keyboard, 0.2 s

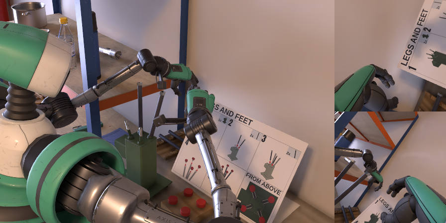R 80 552 1020, 0 70 71, 8 -71 70, 44, tips 15 17 124, 24 76 125, 6 76 125, -10 40 67, -21 39 60. L 73 629 1300, 16 90 41, -95 25 -20, 28, tips 15 -26 124, 24 -68 125, 6 -69 125, -10 -41 66, -22 -39 60. Base. Camera 897, 1 48 88, 100 -1 0

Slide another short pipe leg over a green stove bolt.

L> d4 f44 w14 k6 q6 l1
